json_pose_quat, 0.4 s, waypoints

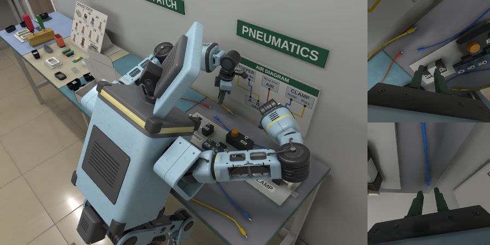R 546 -394 81, 27 -51 -82, 88 48 -1, 28. L 492 -27 163, -13 13 -98, -71 -70 1, 27. Base. Camera -321 -729 1035, 46 56 -69, 73 -68 -7
{"right": {"position": [0.546, -0.394, 0.081], "rotation": [0.258, 0.484, 0.821, -0.158], "gripper": 0.028}, "left": {"position": [0.492, -0.027, 0.163], "rotation": [0.033, -0.918, 0.385, 0.087], "gripper": 0.027}, "base": [0.000, 0.000, 0.000]}

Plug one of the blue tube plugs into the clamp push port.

{"right": {"position": [0.552, -0.407, 0.054], "rotation": [0.285, 0.480, 0.812, -0.171]}, "left": {"position": [0.496, -0.029, 0.136], "rotation": [0.062, -0.854, 0.506, 0.108]}}
